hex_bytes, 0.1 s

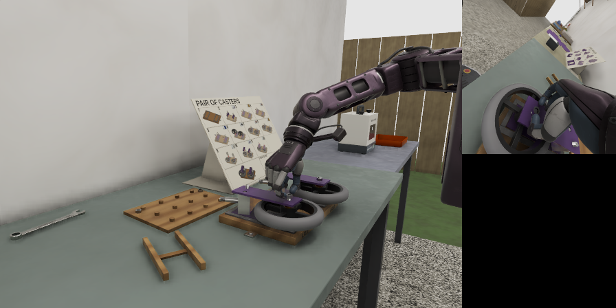R 121 227 640, 0 100 0, -68 0 -73, 11, tips 14 23 91, 15 56 92, 6 36 62, -8 34 55, -18 33 50. Base. Camera 307, 0 21 98, 100 -1 0

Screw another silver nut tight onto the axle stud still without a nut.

803806802801802586DF0800800800800800800800800800800800800800800800800800800
